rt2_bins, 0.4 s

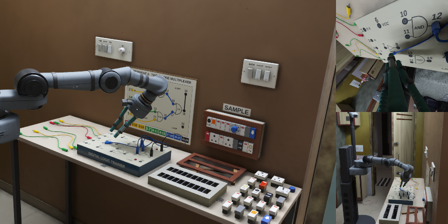R 572 -187 111, -23 56 -79, 30 -74 -61, 25. Base. Camera -688 -1132 682, 84 46 -28, 49 -87 7

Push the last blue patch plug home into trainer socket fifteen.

0 118 145 110 121 125 138 205 128 128 128
